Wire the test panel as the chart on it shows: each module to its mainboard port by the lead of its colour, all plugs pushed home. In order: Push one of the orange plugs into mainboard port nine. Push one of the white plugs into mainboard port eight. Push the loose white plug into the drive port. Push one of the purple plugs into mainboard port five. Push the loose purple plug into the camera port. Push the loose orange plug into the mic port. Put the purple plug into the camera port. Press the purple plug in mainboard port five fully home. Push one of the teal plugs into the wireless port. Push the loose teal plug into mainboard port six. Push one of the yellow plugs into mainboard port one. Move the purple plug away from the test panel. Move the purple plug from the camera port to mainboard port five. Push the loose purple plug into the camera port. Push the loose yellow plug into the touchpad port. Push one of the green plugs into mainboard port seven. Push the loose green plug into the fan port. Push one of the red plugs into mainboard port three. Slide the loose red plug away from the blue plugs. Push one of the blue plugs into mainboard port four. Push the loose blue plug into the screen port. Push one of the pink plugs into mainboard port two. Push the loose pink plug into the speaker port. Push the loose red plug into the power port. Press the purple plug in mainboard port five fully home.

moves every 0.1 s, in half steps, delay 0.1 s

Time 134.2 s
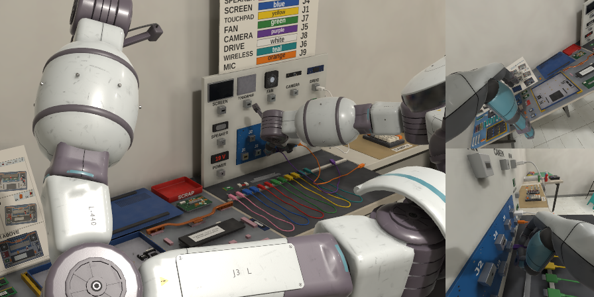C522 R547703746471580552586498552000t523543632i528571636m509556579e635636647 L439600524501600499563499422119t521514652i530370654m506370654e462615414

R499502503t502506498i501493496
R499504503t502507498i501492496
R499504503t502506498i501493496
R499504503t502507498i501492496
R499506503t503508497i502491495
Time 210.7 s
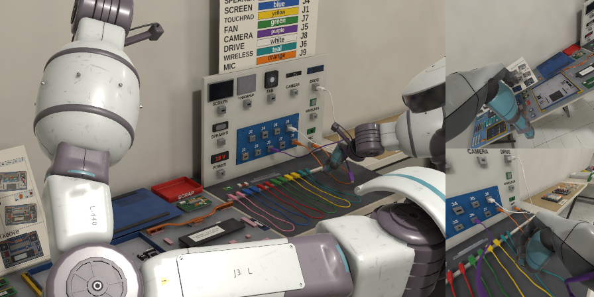C522 R584707716447583520535499594000t524549633i528565635m509554587e705631637 L439600524501600499563499422119t521514652i530370654m506370654e462615414

R491544512501490502500
R493524527501494502500m500500499
R489506544
R488496549t500497500i499503500m500500501e471496513
R488494549t500489500i498512500m500500505e471494513
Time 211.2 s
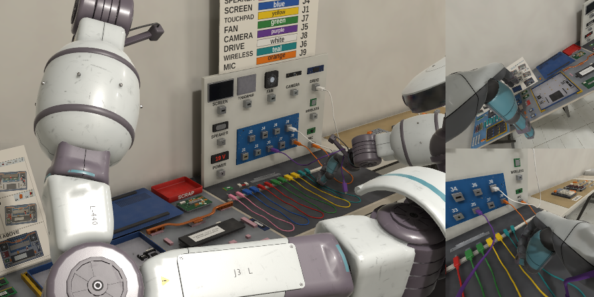C522 R580717723445582516527499596000t524549633i528565635m509554585e698634640 L440600524501600499563499422119t521514652i530370654m506370654e462615414

R489492551t500485502i497517500m500500507e466496514
R489492547t500487501i498514500m500500503
R493494527t500493500m500500503
R498500508
Ri500501500
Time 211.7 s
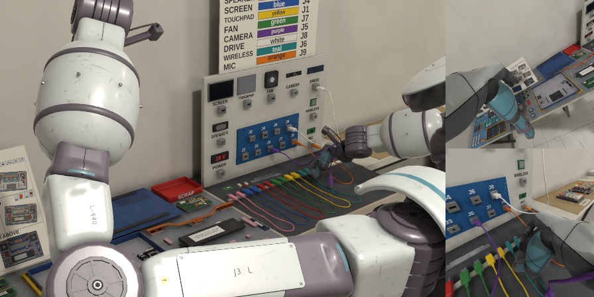C522 R577715733445582516527500596015t524533634i526583635m509554591e692633642 L439600525501600499563499423119t521514652i530370654m506370654e462615414

hold
hold
hold
hold
hold
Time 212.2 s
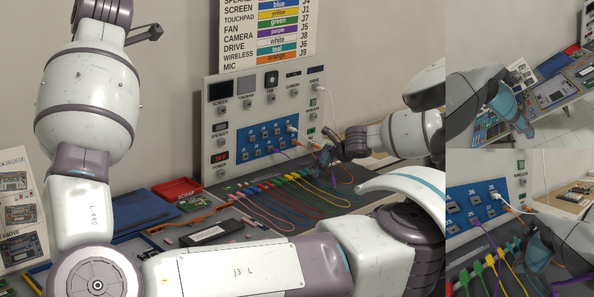C522 R577715733445582516527499596016t524533633i526584635m509554593e692633642 L439600525501600499563499422119t521514652i530370654m506370654e462615414

hold
hold
hold
hold
hold
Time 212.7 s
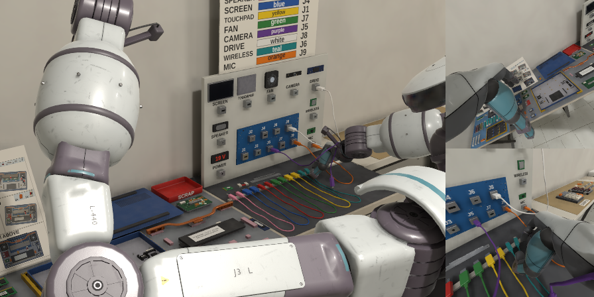C522 R578715733445582516527499596016t524533633i526584635m509554593e692633642 L439600525501600499563499422119t521514652i530370654m506370654e462615414

hold
R507494500502506503500t500501500i500499500
R515486502504512507500t500505500i500495500
R523478500507514508500
R530474496508514509500t500501500i500499500
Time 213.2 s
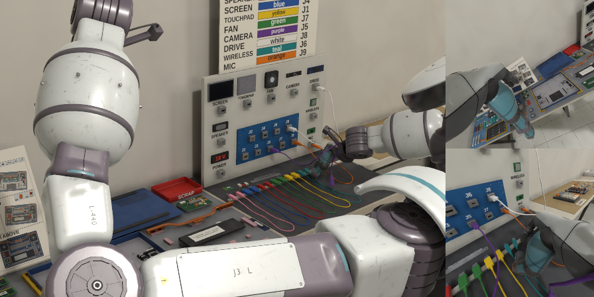C522 R579714734444581520532498595014t524534633i526582635m509554593e694634641 L439600525501600499563499422119t521514652i530370654m506370654e462615414

R537474496510514508500t500502499i500498499m500500498
R544474499510516505500t500499500i500499500m500501500
R545474505510516505500t500499500i500499500
R547476511513518502500t501502499i501496499m500500499e524492490
R549476519514520501500t500499500i500499500m500500501
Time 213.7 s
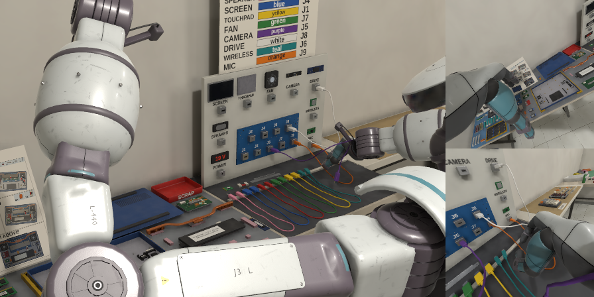C522 R590706734443574535545492589010t524536633i526579635m509555592e703635637 L439600524501600499563499422119t521514652i530370654m506370654e462615414

R550476524515522498500t500502499i500498499m500500499
R553480529516524495500t500500501i500502501m500500501
R553480533517524494500
R553480538519524493500t500500501i500502501
R553480538518524491500e489502505
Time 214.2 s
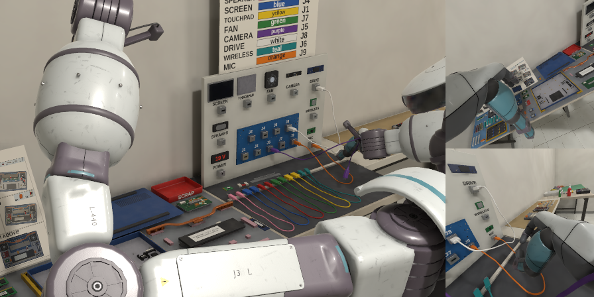C522 R606698744456568559563477574009t524537633i527578635m509554593e706635636 L439600524501600499563499422119t521514652i530370654m506370654e462615414

R552482536517524490500e484498508
R551480534515524491500e482500509
R550484533514524489500e482504509
R549484534513524490500e478502511
R547486532510522489500
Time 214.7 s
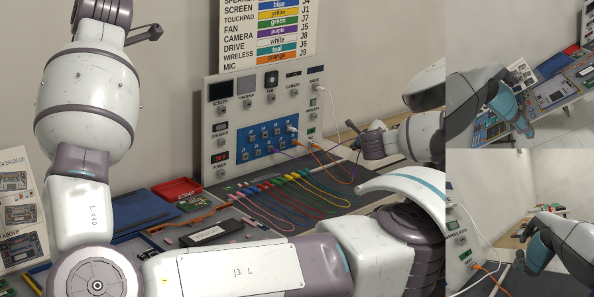C522 R620693753474561575574462556009t524537633i526579636m509554593e703635637 L439600524501600499563499423119t521514652i530370654m506370654e462615414

R545484531509520488500
R543488528509520488500
R541490525506520487500
R536494520504518488500
R532496518502514487500
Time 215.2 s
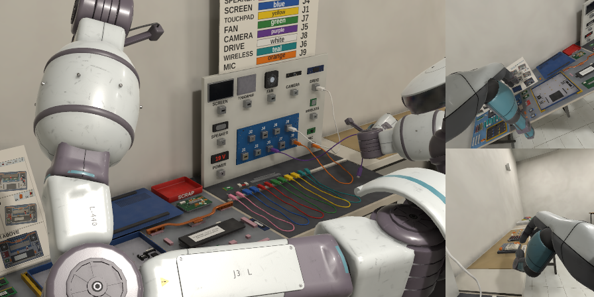C522 R633690762496557582578450538009t524537633i526579636m509554593e698636640 L439600524501600499563499422119t521514652i530370654m506370654e462615414

R530500515501512486500e481498507
R530502510501512486500
R525506506499510487500
R520512502496508486500
R518512499495508484500
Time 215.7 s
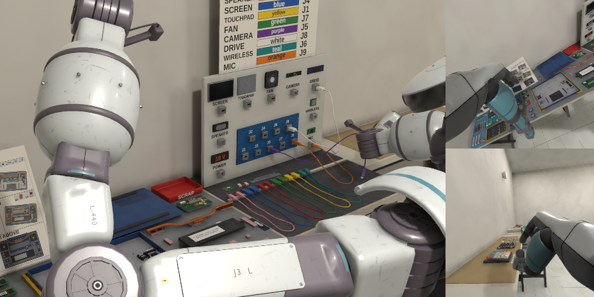C522 R642690765512555582575440529009t524537633i526579636m509554593e694637641 L439600524501600499563499423119t521514652i530370654m506370654e462615414

R517514494494506483500
R519516489491504482500
R518516487491504482500
R511510491493502488500
hold
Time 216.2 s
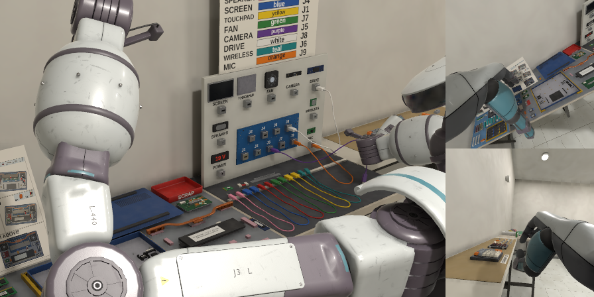C522 R648694763526557578565430530009t524537633i526579636m509554593e693638641 L439600524501600499563499422119t521514652i530370654m506370654e462615414

hold
hold
hold
hold
R509506492494502490500
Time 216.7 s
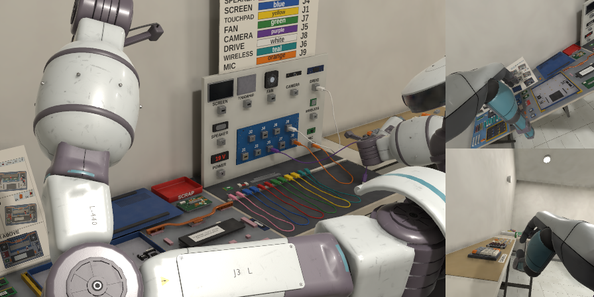C522 R648694763527558577564430530009t524537633i526579636m509554593e693638641 L439600525501600499563499422119t521514652i530370654m506370654e462615414

R517510485488502479500
R521512480485502476500e511490495
R524512478483502475500e512488497
R525510476482502474500e514488496
R522508475481502472500
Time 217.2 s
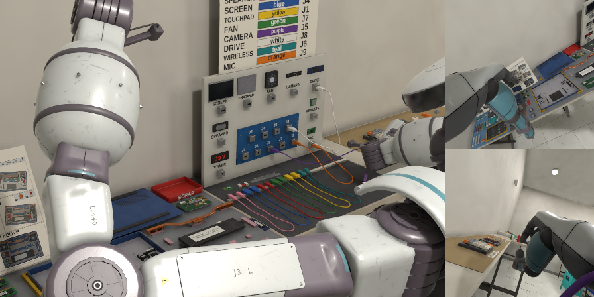C522 R654697758540560569550423539009t524537633i526579636m509554593e695636641 L439600524501600499563499422119t521514652i530370654m506370654e462615414

R522504475479502473500
R526506473478502471500
R525500476478500471500
R522500475478500471500
R522498475478502471500e512488497
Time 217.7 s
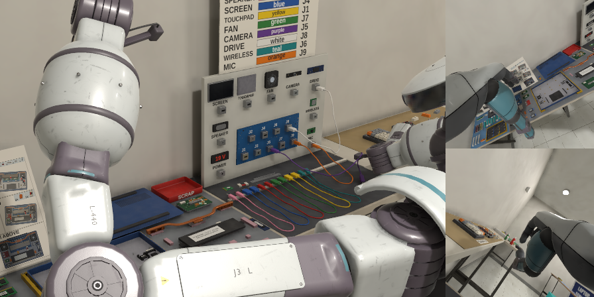C522 R662698749559559556526421555009t524537633i526579636m509554593e701634638 L439600525501600499563499422119t521514652i530370654m506370654e462615414

R519496477478502471500e510484497
R516494481478500471500e510486497
R515494482478500471500
R513494483478502471500
R510490489478502471500
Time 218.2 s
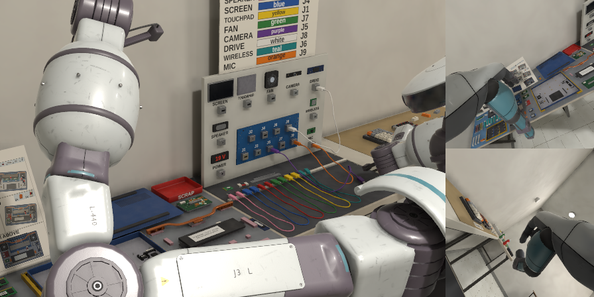C522 R666696744573551545507428569009t524537633i526579636m509554593e703631638 L439600524501600499563499422119t521514652i530370654m506370654e462615414

R506490494478500471500
R502488496481500472500
R501492497488500484500
hold
hold
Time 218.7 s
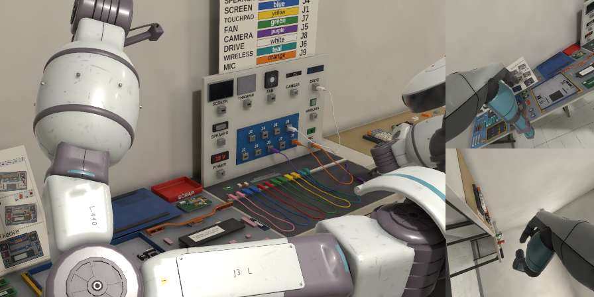C522 R668693742583541537494440580009t524537633i526579636m509554593e703629638 L439600525501600499563499422119t521514652i530370654m506370654e462615414

hold
R500490500500504504500t500499500i500501500e497490502
R496478498500508512500
R489470497501510518500
R484472493501510518500
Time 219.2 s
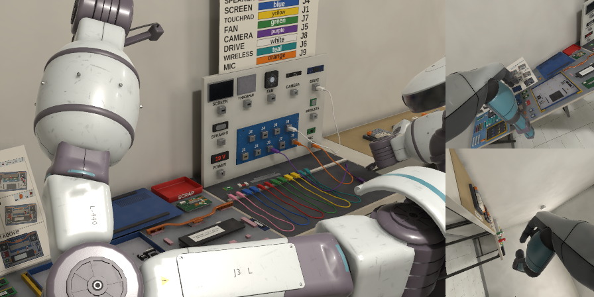C522 R667690741581547534502440580010t524537633i526580636m509554593e703627638 L439600525501600499563499422119t521514652i530370654m506370654e462615414

R475474489502512520500
R467480487502512522500
R459488487501514525500
R456496485502514527500
R452502482502516527500e468494513
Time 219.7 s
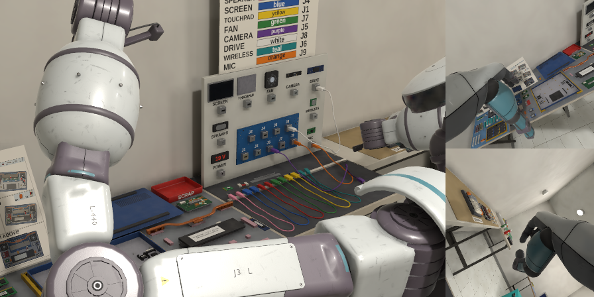C522 R659686738574562526522441577010t524537633i526580636m509554593e701626639 L439600524501600499563499422119t521514652i530370654m506370654e462615414

R453508480500516528500 Le500500500
R451512481502516529500
R453522480502518529500
R450520483502518529500e473506509
R452526482500516531500e475506508
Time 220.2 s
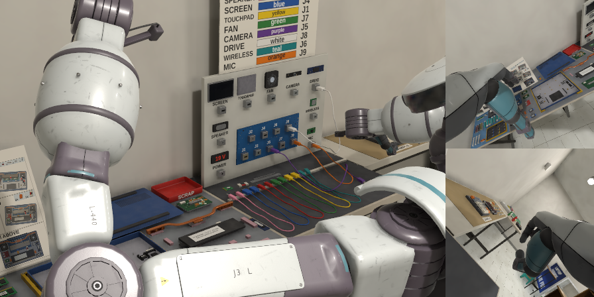C522 R643691731555582517552450570010t524537633i526580636m509554593e692628642 L439600525501600499563499422119t521514652i530370654m506370654e462615414

R456526482500516531500e478510506
R458528481503518531500e484512505
R459534483502518529500
R463534485500516528500
R465532489502514529500
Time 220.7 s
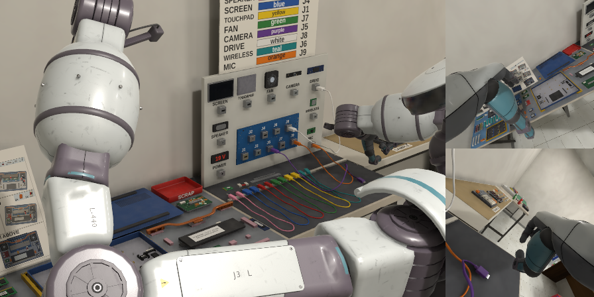C522 R631700726532594511574467559010t524537633i526580636m509554593e687632644 L439600525501600499563499422119t521514652i530370654m506370654e462615415

R470538485502514527500
R474536488501514525500
R476536491501512525500
R482534494502512522500
R488534496501510521500e503508498
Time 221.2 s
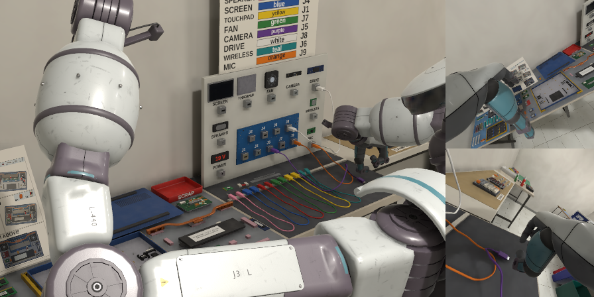C522 R623710723511599510586485548010t524537633i526580636m509554593e687637643 L439600525501600499563499422119t521514652i530370654m506370654e462615415

R491528496501510518500
R493524497501508513500
R496516498500504507500
hold
hold
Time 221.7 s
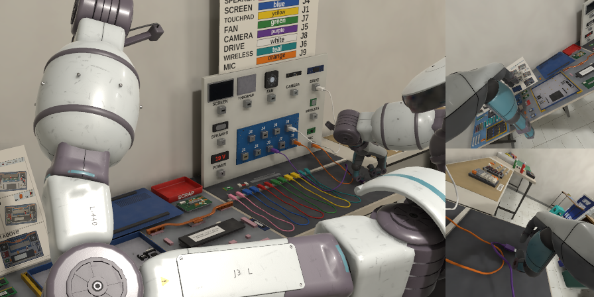C522 R621716723502599510590494543010t524537633i526580636m509554593e688639643 L439600525501600499563499422119t521514652i530370654m506370654e462615414

hold
R490506515501496502500
R480516529501492502500
R481524523
R492526510
R498518501
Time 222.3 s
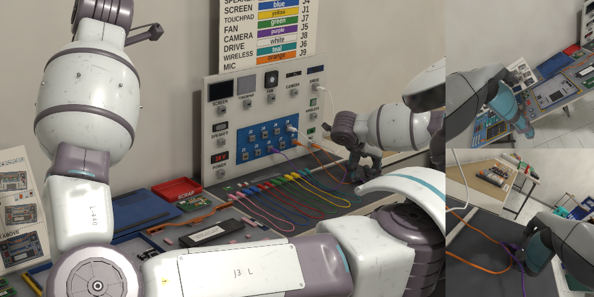C522 R618718727501599510588495546010t524537633i526580636m509554593e684640644 L439600524501600499563499423119t521514652i530370654m506370654e462615414

R500508500
R500504500
hold
R500502500
Rt500503500i500496500
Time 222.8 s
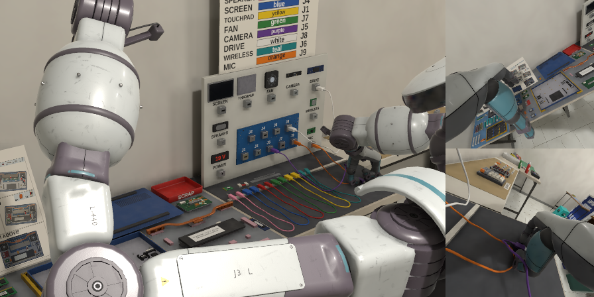C522 R618721727500599511588495546010t524537633i526580636m509554593e684641644 L439600524501600499563499422119t521514652i530370654m506370654e462615414

Rt500505500i500495500
Ri500495500
Ri501495500
Rt500502501i501495500
Ri501495500
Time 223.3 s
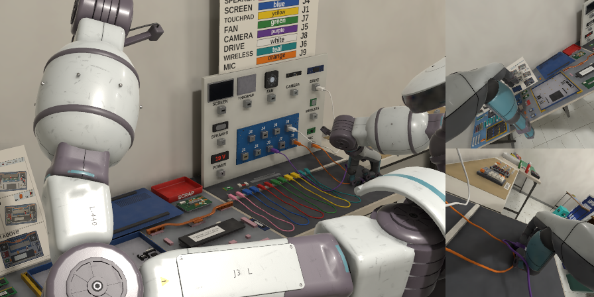C522 R618721727500599511588495546002t524542633i527573636m509554593e684641644 L439600524501600499563499422119t521514652i530370654m506370654e462615414

Rt500499500i500498499
Rt500503498i500496497m500500497
Rt501507496i501493495m500499496
hold
Rt501509497i502491496m500500496
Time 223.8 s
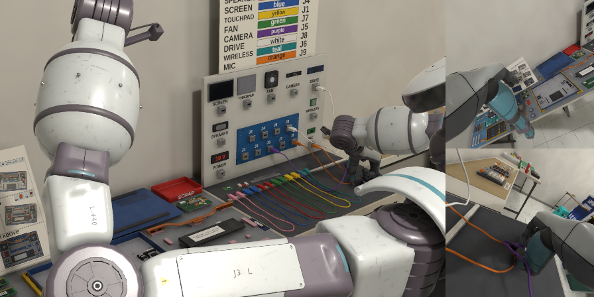C522 R618721727501599511588495546000t524542632i527571635m509554590e684641644 L439600525501600499563499422119t521514652i530370654m506370654e462615414

Rt501508497m500500496
Rm500500496
Rm500500496
hold
Rm500500496
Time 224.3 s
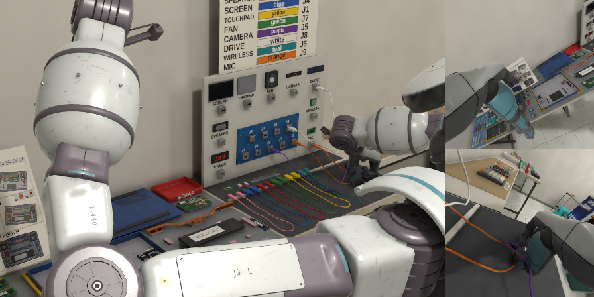C522 R618721727501599511588495546000t524543632i528571635m509554584e684641644 L439600525501600499563499422119t521514652i530370654m506370654e462615414

hold
R500498500m500501497
R500496500
R500492500
R500486500
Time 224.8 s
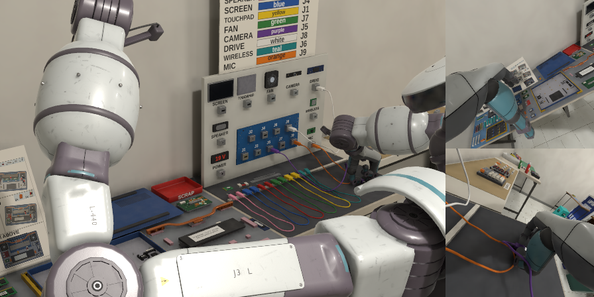C522 R618721727501599511588495546000t524543632i528571635m509555579e684641644 L439600525501600499563499422119t521514652i530370654m506370654e462615414

R502486499500492500500
R503490501497476499500e526486493
R504494500497466499500e539480491
R507494500500462500500
R507494500500460500500
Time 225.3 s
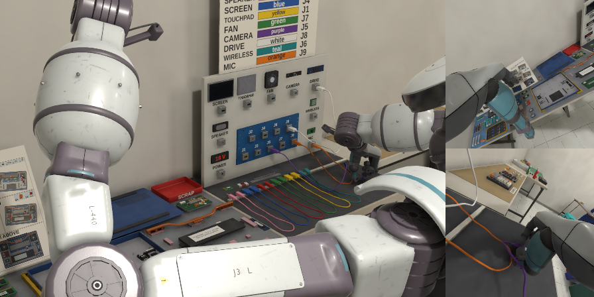C522 R618718727499600509578495562000t524543632i528571635m509555579e691638642 L439600525501600499563499422119t521514652i530370654m506370654e462615414

R505492501501462502500
R507494500501462502500
R509494499500462500500
R510492501498462501500
R510494501499462503500
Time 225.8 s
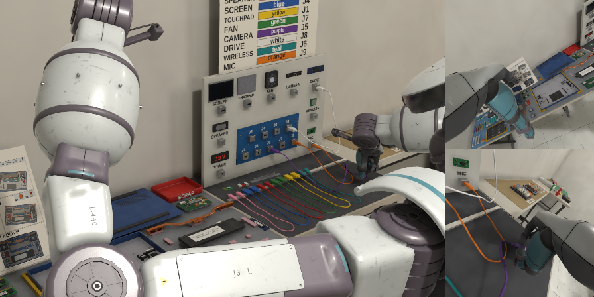C522 R620716727497600508554494584000t524543632i528571635m509555579e701636638 L439600525501600499563499422119t521514652i530370654m506370654e462615414

R510494501501462502500
R512494500501462502500e543486479
R513494502501462502500e540484478
R513496502501460502500
R512498500498460501500
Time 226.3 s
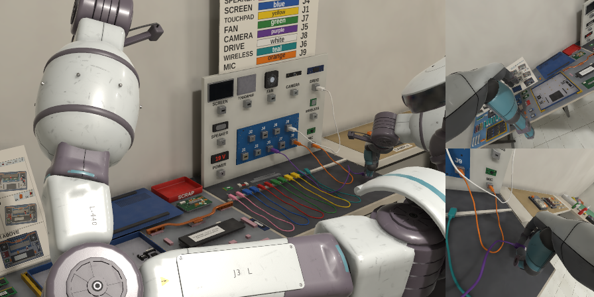C522 R623715727494600507521495598000t524543632i528571635m509555579e712633633 L439600525501600499563499422119t521514652i530370654m506370654e462615414

R513498499498462501500
R513496502501462502500
R514496501501462502500
R514496501499462503500
R514496501499462503500
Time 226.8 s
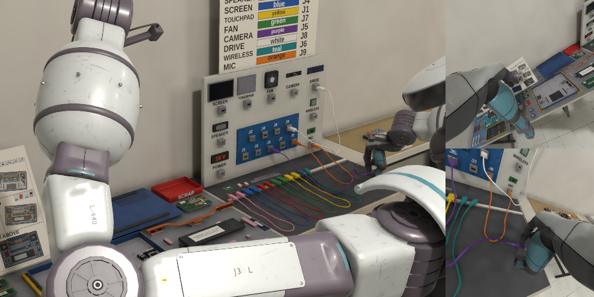C522 R626714727493600504484495599000t524543632i528571635m509555579e721632628 L439600525501600499563499422119t521514652i530370654m506370654e462614414

R513498502501462502500
R513500502500462500500
R514500501498462501500
R513500502499462503500
R513502502501462502500
